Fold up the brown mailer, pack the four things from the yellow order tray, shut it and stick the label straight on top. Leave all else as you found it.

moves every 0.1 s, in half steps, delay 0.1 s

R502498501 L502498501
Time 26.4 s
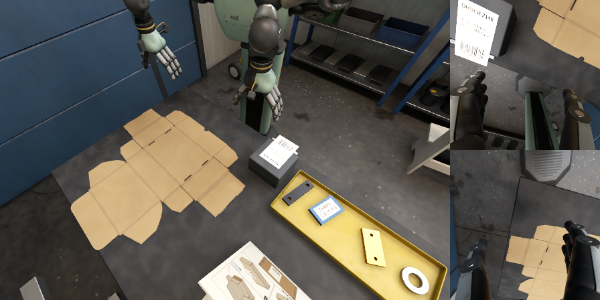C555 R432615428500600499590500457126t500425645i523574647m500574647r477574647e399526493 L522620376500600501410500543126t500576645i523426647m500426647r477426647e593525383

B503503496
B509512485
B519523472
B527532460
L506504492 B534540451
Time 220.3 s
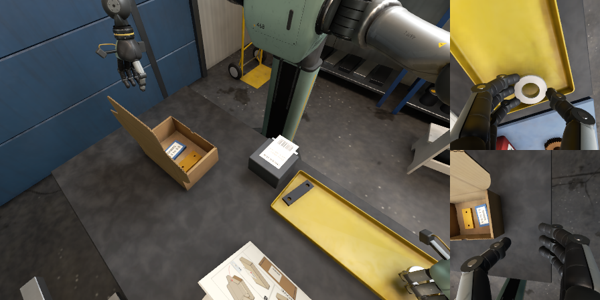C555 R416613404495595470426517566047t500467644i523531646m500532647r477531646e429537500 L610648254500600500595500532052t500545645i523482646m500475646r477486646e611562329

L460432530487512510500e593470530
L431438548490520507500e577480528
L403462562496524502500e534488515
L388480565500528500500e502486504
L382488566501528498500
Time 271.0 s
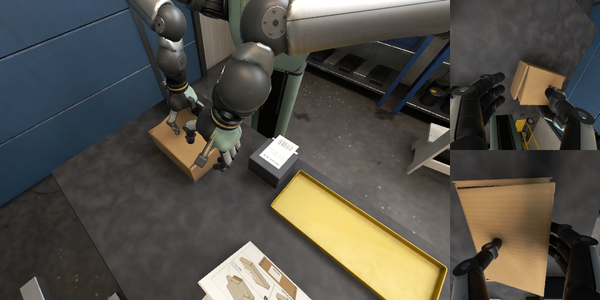C555 R463631371498600498566503575076t500451645i523546647m500545647r477544647e421531426 L485601322465592518418460542069t500544645i523458646m500457646r477457646e584531333

R506524509t500511499i500495499m500496499r500496500
R502514504t500496500i500501500m500502500r500502500
Rt500493500m500503500
Rt500492500i500503500
Rt500492501m500501500
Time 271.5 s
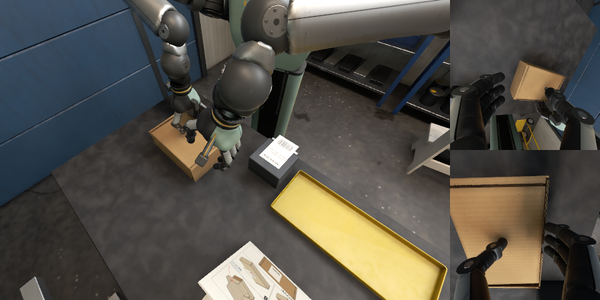C555 R464635373499600498565502576064t500460644i523542647m500542647r477542647e421533425 L485601322465592518418460542069t500544645i523458646m500457646r477457646e584531333

R500510503t500492501i500501500
R500500500500500500500t500492501
Rt500492501
Rt500496501
Rt500499500
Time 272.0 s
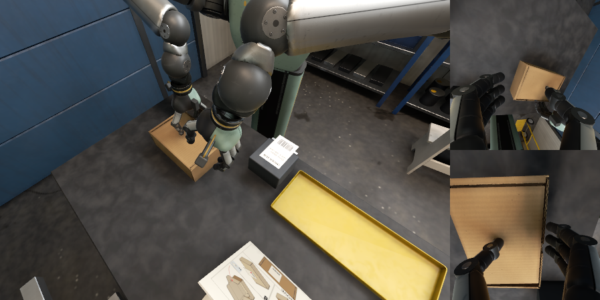C555 R464635372498600498566503575071t500453645i523544647m500543647r477543647e421533425 L485601322465592518418460542069t500544645i523458646m500457646r477457646e584531333

Rt500501500
R500502503
R500506507505500496500 L499498502
R502510511506500495500t500502500 L498496503
hold
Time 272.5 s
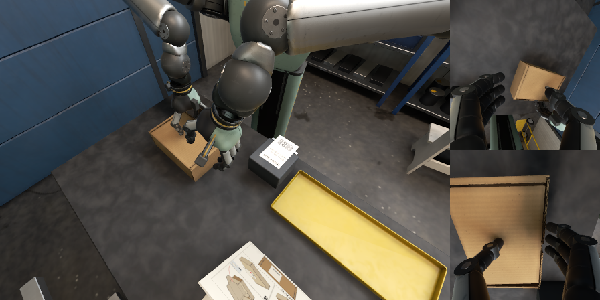C555 R464634372499600498565502576072t500453645i523544647m500543647r477543647e421533425 L485601322465592518418460542069t500544645i523458646m500457646r477457646e584531333

Rt500504501
Rt500506501
hold
Rt500507501
Rt500507501
Rt500508501
Rt500508500
Rt500509500
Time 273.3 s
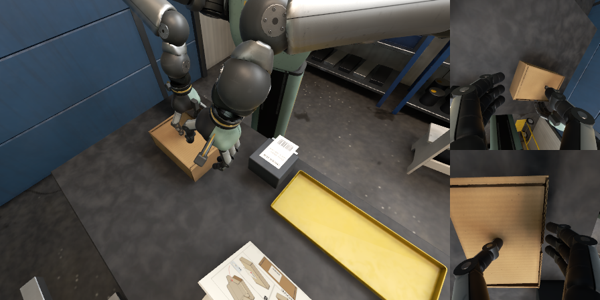C555 R464634373499600498565502576072t500452645i523544647m500543647r477543647e420534426 L485601322465592518418460542069t500544645i523458646m500457646r477457646e584531333

hold
Rt500509500
Rt500508501i500501500m500502500r500502500 L500498503500498500500t500499500i500501500m500501500r500501500
R500492510t500504501i500504500m500505500r500505500 L512484504517474498500t500496500i500505500m500504500r500504500
R497466510t500499501i500508500m500508500r500508500 L530466503538442496500t500492500i500508500m500508500r500508500
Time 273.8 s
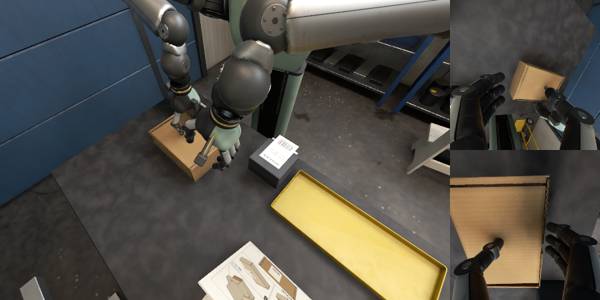C555 R464634373499600498565502576071t500454645i523544647m500544647r477544647e420534426 L485600322464592518417460538068t500544645i523458646m500458646r477458646e584531333

R488452503t500490501i500510500m500510500r500510500 L554462501552424494500t500490500i500510500m500510500r500510500
R479456501503502500500t500484500i500511500m500511500r500511500 L578470504556422492500t500488500i500511500m500511500r500511500
R463470502503504500500t500483499i500511500m500512500r500512500 L596484505558424489500t500488500i500510500m500511500r500511500
R446482504t500485499i500511500m500512500r500512500 L611496506564424486500t500494499i500503500m500503500r500503500
R440490507500504500500t500487499i500511499m500511499r500511499e486500532 L618512510565430481500t500499500
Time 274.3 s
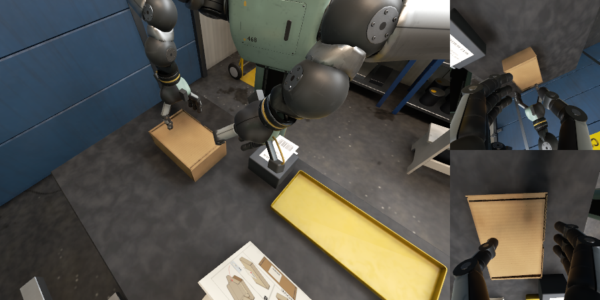C555 R457625374501600501567499575100t500441646i523559647m500560647r477560647e419530432 L504593323453582533416469456040t500530645i523472646m500472646r477472647e605541329

R435490506500506500500t500489500i500510500m500510500r500510500 L630524514567430478500t500498500i500502500m500502500r500502500
R438490506t500491500i500508500m500508500r500508500 L631536519568434476500t500493498i500503499m500504499r500504499
R441490505499504502500i500506500m500506500r500506500 L630546521569438475500t500499500i500500501m500500501r500501500
R456492505t500495500 L622558525570442470500t500499500i500502500m500502500r500502500
R482498504 L614570529571444469500t500494499i500503500m500503500r500503500
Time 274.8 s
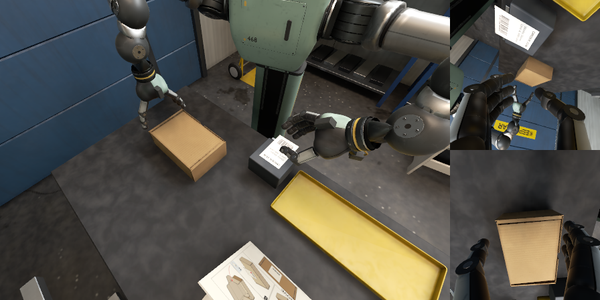C555 R440623375501600501570499572126t500427645i523573647m500574647r477574647e415531441 L539602326443567548462530413036t500526644i523473646m500473647r477473646e639560337

L596580533573446467500t500501501i500501500m500501500r500500501
L581590536578448464500m500501500r500500501
L559600542579452462500t500503501i500500501
L535602544575458461500t500501500r500501499
L517574533553472473500i500501500r500501499
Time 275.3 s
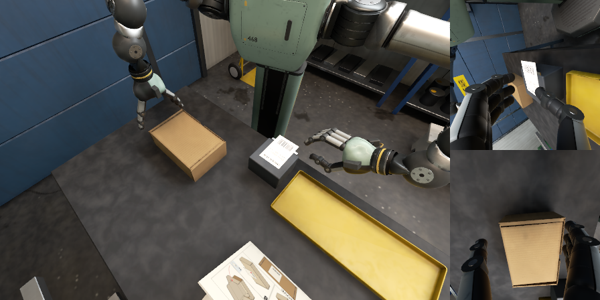C555 R439622375500600501570499572126t500424645i523574647m500574647r477574646e414532442 L561626336436548560520586452034t500527645i523474647m500475647r477474647e657572351

L506530515521488489500
hold
L499498504498500499500
hold
hold
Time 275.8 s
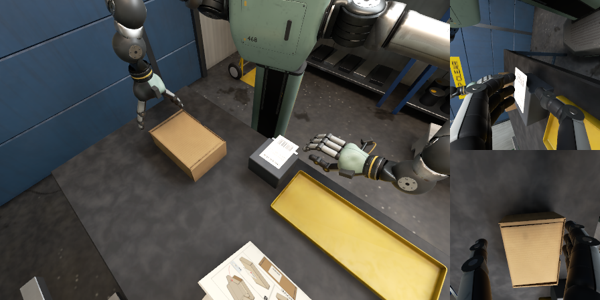C555 R439623375500600501570499572126t500424645i523574647m500574647r477574646e414532442 L563633339435544562532590470034t500527645i523475647m500475647r477475646e658575352

hold
R498498503
R496500505
R498500506
hold
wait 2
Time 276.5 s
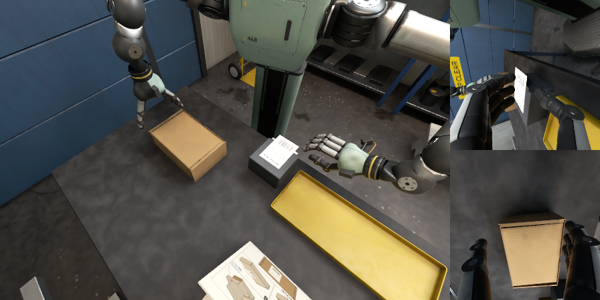C555 R439623376500600501570499572126t500424645i523574647m500574647r477574646e414532443 L563633339435544562532590470034t500527645i523475647m500475647r477475646e658575352

L486510515t500497500i500504500m500503500r500503500
L473522529t500495500i500505500m500505500r500504500e497500498
L467520537i500505500m500505500r500504500
L465510536t500495500i500505500m500505500r500504500
L474506528t500495500i500505500m500505500r500504500
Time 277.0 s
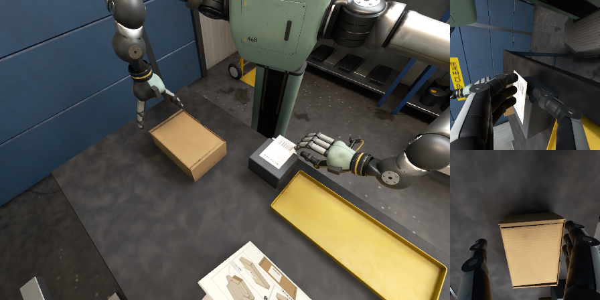C555 R439623376500600501570499572126t500424645i523574647m500574647r477574646e414532443 L557636344435544562532590470025t500522645i523480647m500480647r477479646e658575352

L482502517t500495500i500505500m500505500r500504500
Lt500495500i500505500m500505500r500504500
Lt500495500i500505500m500505500r500504500
L500498503t500495500i500506500m500505500r500504500
Lt500495500i500506500m500505500r500504500
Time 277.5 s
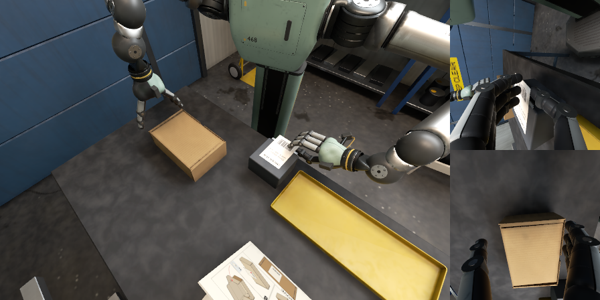C555 R439623376500600501570499572126t500424645i523574647m500574647r477574646e414532443 L554637347435544562532590470011t500516645i523487647m500487647r477485646e658576352

Lt500495500i500506500m500505500r500504500
Lt500495500i500506500m500505500r500504500
Lt500495500m500505500r500504500
Lt500495500m500504500r500504500
Lm500501499r500504500
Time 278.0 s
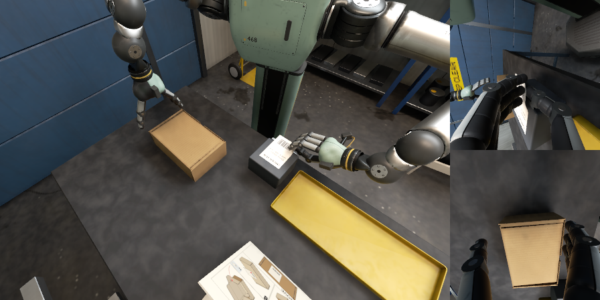C555 R439623376500600501570499572126t500424645i523574647m500574647r477574646e414532443 L554637347435544562532590470000t500509645i523495647m500493647r477491646e658576352

Lm500501499r500505500
Lt500497498i500502499m500504498r500501499
Lt500495497i500503498m500507498r500502498
Lt500492496i500505498m500508497r500503498
hold
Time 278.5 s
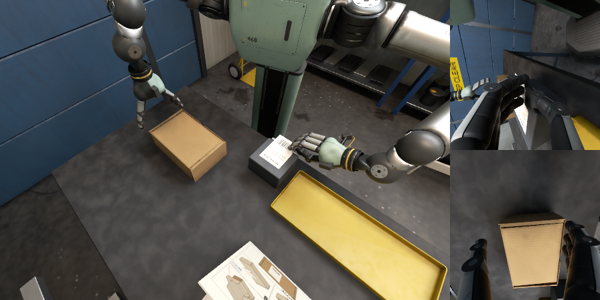C555 R439623376500600501570499572126t500424645i523574647m500574647r477574646e414532443 L554637347435544562532590470000t500508645i523498646m500493647r477492646e658576352

L500498503
L500488503
L502470501
L501434498
L492404497m500508497
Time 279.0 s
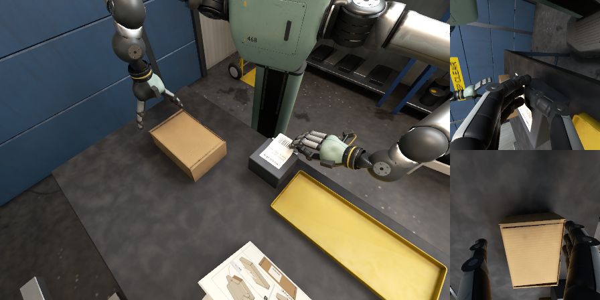C555 R438623375500600501570499572126t500424645i523574647m500574647r477574646e414532443 L554633347435544562532590470000t500506644i523501645m500493647r477494646e658575353

L451414498500502500500
L408442503502504501500
L380468506502504501500
L368480512502504501500e414506427
L365488523502502504500e410508429
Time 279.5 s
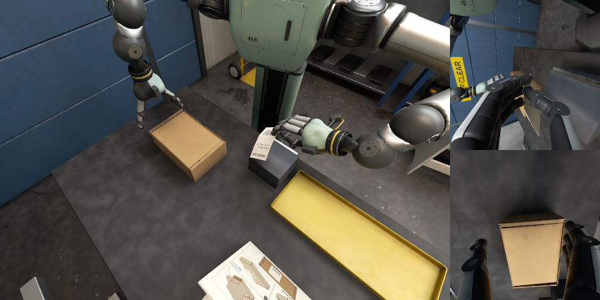C555 R439623376500600501570499572126t500424645i523574647m500574647r477574646e414532443 L537616347436544564531590469000t500506644i523501645m500493647r477494646e650574345

L371494530500502503500
L375502536500502503500
R500498503 L369506541500502503500
L370510542
L371514548500500503500e378520465
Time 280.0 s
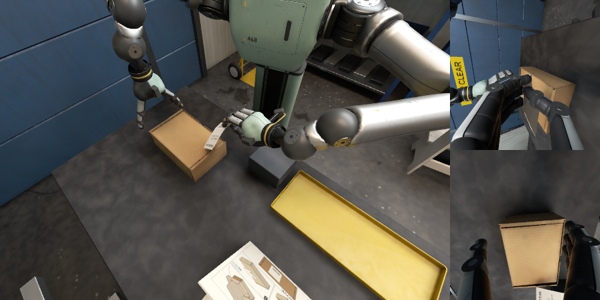C555 R438623376500600500570499572126t500424645i523574647m500574647r477574646e414532443 L497615357439542567528591469000t500506644i523501645m500493647r477494646e623578328

L376518551500502503500
L387518550
L431510531
L479504511
hold
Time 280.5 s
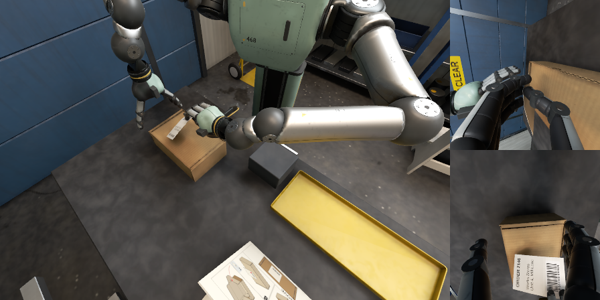C555 R438623376501600501570499572126t500424645i523574647m500574647r477574646e414532443 L470619367439541568527591469000t500506644i523501645m500493647r477494646e594583323

L506500499
L502504501
L496522505498500499500
L495540506497500498500
R500498503 L500538503494500495500
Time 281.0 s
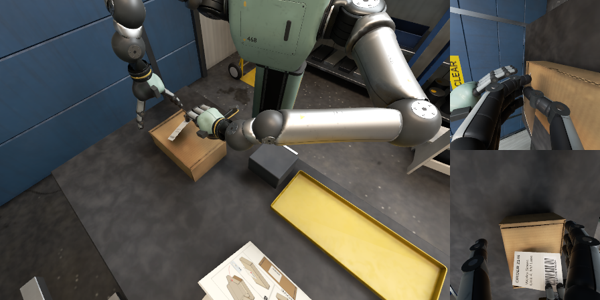C555 R438623376500600500570499572126t500424645i523574647m500574647r477574646e414532443 L470623368439542568528591469000t500506644i523501645m500493647r477494646e593584323

L507528498492500491500
L510520493487500488500
L510518490484500485500
R500498503 L508516493482500484500
L505514496484500485500m500509496r500501500
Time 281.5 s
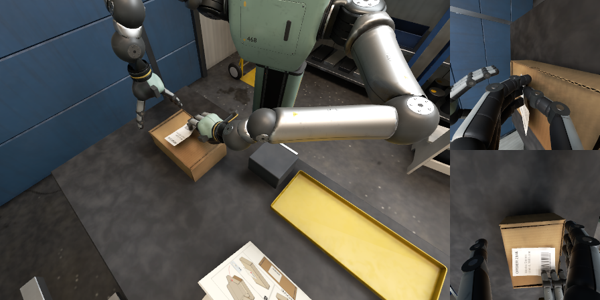C555 R438623376500600500570499572126t500424645i523574647m500574647r477574646e414532443 L472631366444555562537584459000t500506644i523501645m500493647r477494646e590581323

L506506499489500492500e487474500
hold
hold
hold
hold
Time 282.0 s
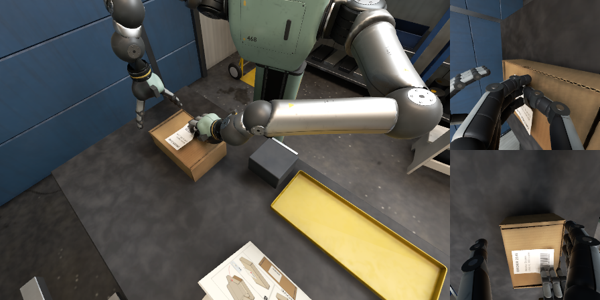C555 R438623376500600500570499572126t500424645i523574647m500574647r477574646e414532443 L472632365447562558541579454000t500506644i523501645m500493647r477494646e588576323

hold
hold
R504498501
L503498502
hold
hold
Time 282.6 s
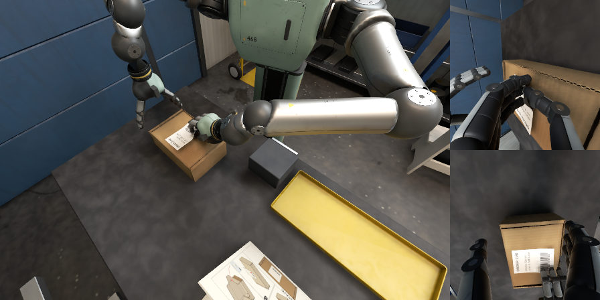C555 R438623376500600500570499572126t500424645i523574647m500574647r477574646e414532443 L473632365447562558541579454000t500506644i523501645m500493647r477494646e588576323

R497502465
R490506430
R491508416e534498425
R493508417
R495508421
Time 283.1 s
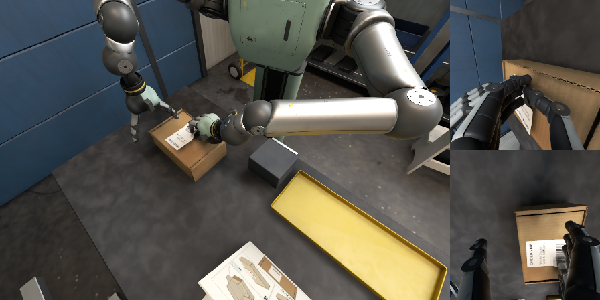C555 R436624361501600501570499572126t500424645i523574647m500574647r477574646e418532432 L472632365447562558541579454000t500506644i523501645m500493647r477494646e588576323

R500512430
R515526444
R530538460
R530538477
R523534493
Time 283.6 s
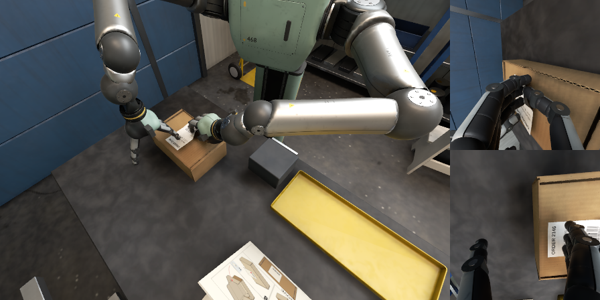C555 R439631345501600501570499572126t500424645i523574647m500574647r477574646e426536416 L473632365447562558541579454000t500506644i523501645m500493647r477494646e588577323

R512530501
R505526504
R504524505m500499500
Rr500498501
R504520505m500498501r500497501
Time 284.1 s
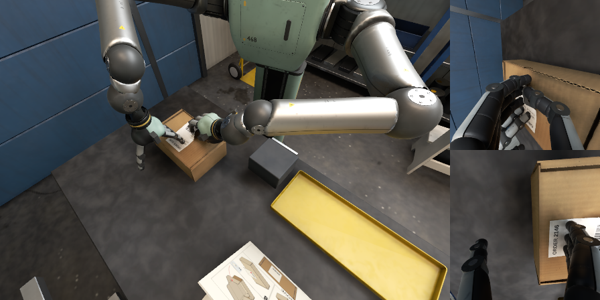C555 R441635344503600503569496572126t500424645i523575646m500575646r477576646e427539412 L473632365447562558541579454000t500506644i523501645m500493647r477494646e588576323

hold
Ri500498500m500497501
R504522505i500498501m500497501r500496501
R504524505i500498501
Rm500497502r500496502
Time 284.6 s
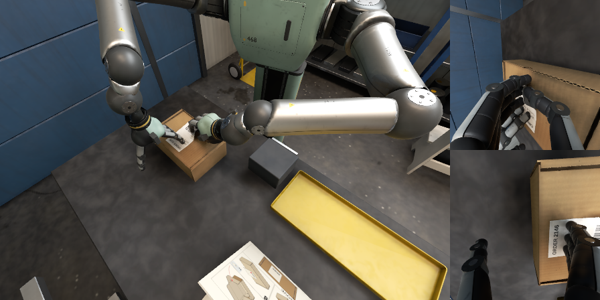C555 R441636344504600503569495572126t500424645i523575646m500575646r477575645e427540412 L473632365447562558541579454000t500506644i523501645m500493647r477494646e588577323

Ri500497502m500496502
Rr500495503
Ri500496502
Lt500496498m500508497
Rm500495502r500495502 L500496500t500498499m500503499r500501500
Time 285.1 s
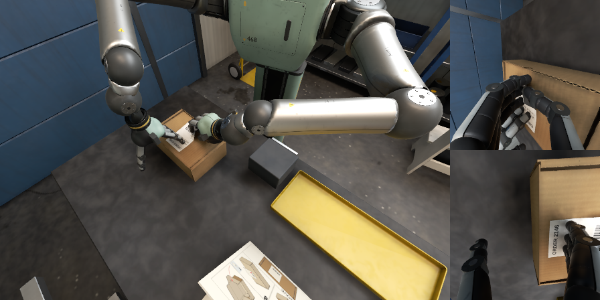C555 R441636344504600504569494572126t500424645i523575646m500575646r477575646e427540411 L473632366447562558541579454000t500506644i523501645m500493647r477494646e588577323

Lt500501500m500499500r500499500
Rr500494502 L502496501i500499500
Ri500496501 L503496502t500501500i500498500m500499500r500498500
L510496503t500501500m500499500r500498500
Ri500496502 L518496506t500503500i500496500m500497500r500496500
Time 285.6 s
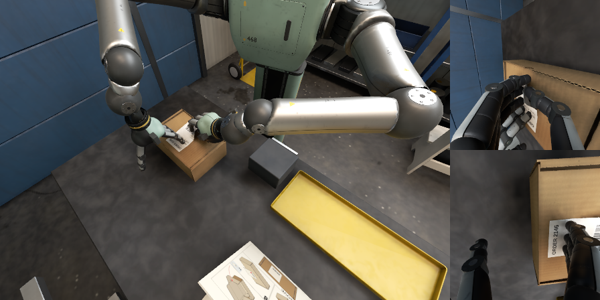C555 R441636344505600504569494572126t500424645i523575646m500575646r477575646e427540411 L473631366447562558541579454000t500508645i523500645m500491647r477493646e588576323

L528498509t500507500i500490501m500494500r500493501
Ri500494503m500493503r500492503 L537496508t500510499i500486501m500493499r500491500
Rm500491504 L554490498t500509498i500488501r500494500
Ri500488505m500488505r500488505 L568480484t500506498i500493501r500497500
Ri500487505m500487505r500487505 L569460462t500501500
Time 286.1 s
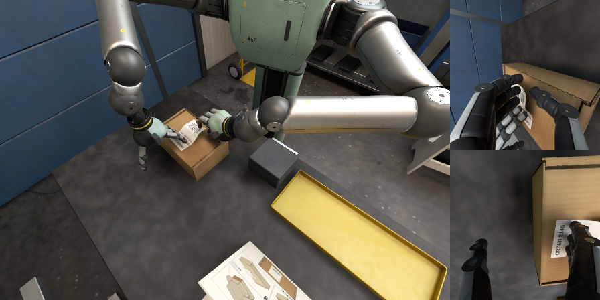C555 R442636344505600504570494572126t500424645i523580644m500579644r477579644e427540411 L481630366447562558541579454016t500519645i523488646m500485647r477485646e596576323

Ri500486505m500487505r500487505 L569446449t500498501i500498501e568460509
R492520501i500486505m500487505r500487505 L565436441
Ri500486505m500486505r500486505 L560432440
Ri500486505 L549432452t500498500
Ri500485505m500485505r500486505 L535436464
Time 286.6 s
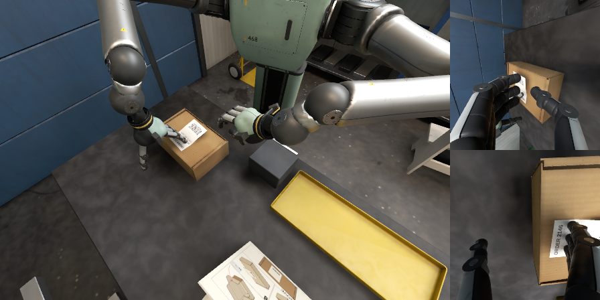C555 R443636345505600504570494572126t500424645i523577645m500577645r477577645e427540412 L501614351447561558541579454017t500519645i523484647m500484646r477484646e614567325

R490520500493500510500t500500499i500485505r500485505 L516460482
Ri500484505m500485505 L501486496
Rm500485505r500485505
Ri500484506m500485506r500485506
Rm500484506
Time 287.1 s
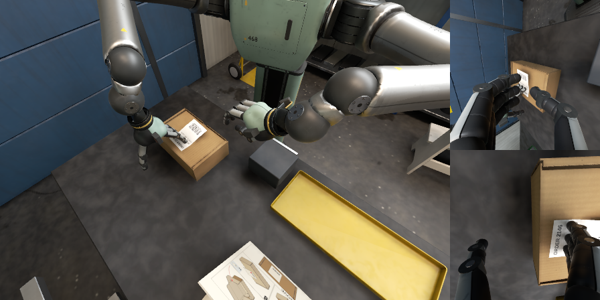C555 R443636345505600504569494572126t500425645i523576646m500576646r477576646e427540411 L504607348447562558541579454016t500518645i523484647m500484646r477484646e618563327

Ri500483506r500484506
L496502499
Ri500482505m500483505r500484505 L492502497
Rr500484505
Rm500483505r500484505
